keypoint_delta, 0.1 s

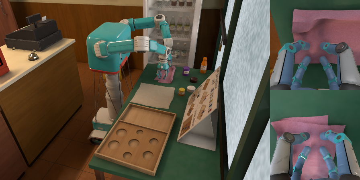R 190 816 1408, -1 100 -1, -45 1 89, 32, tips 0 -23 123, 22 0 123, 0 23 123, -22 0 123. L 239 818 1573, 0 100 0, 47 1 -88, 32, tips 0 23 123, 23 0 123, 0 -22 123, -23 0 123. Base. Camera 841, -2 55 83, 100 3 0

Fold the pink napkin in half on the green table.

R500511500502501497498501505t500499499i500500500m500500500r500500500 L500508500498501505502501497t500501500i500500499m500500500r500500500
